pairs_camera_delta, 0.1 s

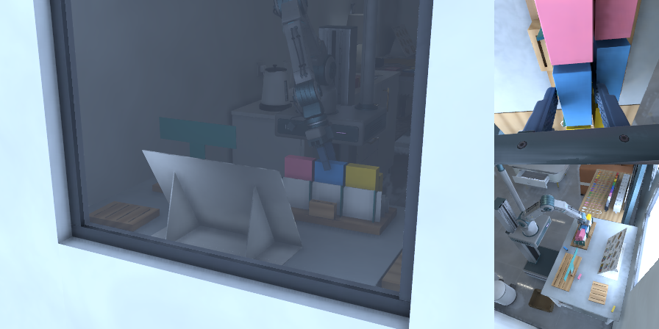R 252 -1 1913, 31 94 11, 47 -25 85, 45. Base. Camera 1507, -1 -96 -29

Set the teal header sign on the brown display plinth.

position x=+0 y=-10 z=-3 rotation rx=+0.0 ry=-0.1 rz=+0.1 | base forward=+0 left=+0 turn_left=+0.0
